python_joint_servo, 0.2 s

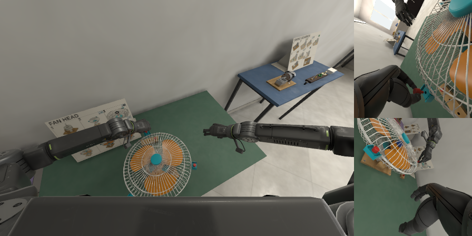R joints 79 66 -121 117 49 -11 -8, 423 -190 212, 32 2 -95, 24 97 10, 61, tips 13 3 105, 20 76 106, 6 76 105, -8 34 55, -18 33 50. L joints 38 60 -70 115 -139 37 172, 457 177 203, 31 13 -94, -43 90 -1, 3, tips 13 -27 104, 13 -49 105, 5 -38 53, -9 -35 47, -18 -35 43. Torso joints 869. Base. Head 0 54. Camera 126 0 789, 58 0 -81, 0 -100 0
right.servo_j([1.383, 1.150, -2.121, 2.034, 0.859, -0.189, -0.139])
right.gripper.move(0.061)
right.move_thumb(0.013, 0.003, 0.105)
right.move_index(0.020, 0.076, 0.106)
right.move_middle(0.006, 0.076, 0.105)
right.move_ring(-0.008, 0.034, 0.055)
right.move_little(-0.018, 0.033, 0.050)
left.servo_j([0.665, 1.039, -1.229, 2.003, -2.429, 0.643, 3.009])
left.gripper.move(0.003)
left.move_thumb(0.013, -0.027, 0.104)
left.move_index(0.013, -0.049, 0.105)
left.move_middle(0.005, -0.038, 0.053)
left.move_ring(-0.009, -0.035, 0.047)
left.move_little(-0.018, -0.035, 0.043)
torso.move(0.869)
base.move(0.000, 0.000, 0.000)
head.move(0.001, 0.949)

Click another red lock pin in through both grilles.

right.servo_j([1.382, 1.150, -2.120, 2.034, 0.858, -0.190, -0.138])
right.move_index(0.020, 0.076, 0.105)
left.servo_j([0.655, 1.037, -1.223, 2.001, -2.437, 0.641, 3.010])
left.gripper.move(0.000)
left.move_thumb(0.014, -0.039, 0.101)
left.move_index(0.015, -0.038, 0.101)
left.move_middle(0.005, -0.037, 0.054)
left.move_little(-0.018, -0.035, 0.042)
head.move(0.004, 0.950)
